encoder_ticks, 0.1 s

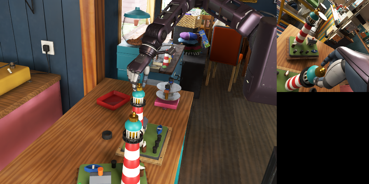R joints 117 32 -132 111 105 -21 -2, 465 -21 275, 1 -1 -100, 39 92 0, 20, tips 13 17 104, 13 62 106, 5 37 62, -8 34 56, -18 33 50. Torso joints 827. Base. Camera 256 769 652, 23 -87 -44, -96 -28 5
3383,2414,542,3313,3241,1807,2030,20,13,17,104,13,62,106,5,37,62,-8,34,56,-18,33,50,827,0,0,2048

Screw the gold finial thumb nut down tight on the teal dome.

3279,2462,684,3263,3332,1675,1795,20,13,17,104,13,62,105,5,37,62,-8,33,55,-18,33,50,826,0,0,2048
